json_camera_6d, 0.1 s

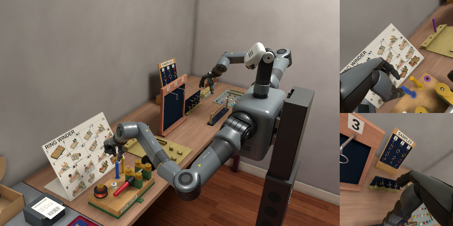R 237 -156 2140, -5 88 47, -50 -43 75, 96, tips 17 -11 122, 29 104 124, 6 105 125, -13 40 67. L -249 201 1537, -4 88 48, 72 36 -60, 12, tips 17 -26 124, 25 -66 125, 6 -44 74, -13 -41 66. Base. Camera 1069, 4 -88 -47
{"right": {"position": [0.237, -0.156, 2.140], "rotation": [-0.864, 0.196, -0.463, -0.500, -0.427, 0.753], "gripper": 0.096, "thumb": [0.017, -0.011, 0.122], "index": [0.029, 0.104, 0.124], "middle": [0.006, 0.105, 0.125], "ring": [-0.013, 0.040, 0.067]}, "left": {"position": [-0.249, 0.201, 1.537], "rotation": [0.698, -0.320, 0.641, 0.716, 0.357, -0.601], "gripper": 0.012, "thumb": [0.017, -0.026, 0.124], "index": [0.025, -0.066, 0.125], "middle": [0.006, -0.044, 0.074], "ring": [-0.013, -0.041, 0.066]}, "base": [0.000, 0.000, 0.000]}

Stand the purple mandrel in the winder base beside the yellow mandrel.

{"right": {"position": [0.237, -0.156, 2.141], "rotation": [-0.864, 0.196, -0.463, -0.500, -0.426, 0.754], "gripper": 0.096, "thumb": [0.017, -0.010, 0.122], "index": [0.029, 0.104, 0.124], "middle": [0.006, 0.105, 0.125], "ring": [-0.013, 0.040, 0.066]}, "left": {"position": [-0.241, 0.176, 1.576], "rotation": [0.699, -0.321, 0.639, 0.714, 0.355, -0.603], "gripper": 0.012, "thumb": [0.017, -0.026, 0.124], "index": [0.026, -0.066, 0.125], "middle": [0.006, -0.044, 0.075], "ring": [-0.013, -0.041, 0.066]}, "base": [0.000, 0.000, 0.000]}
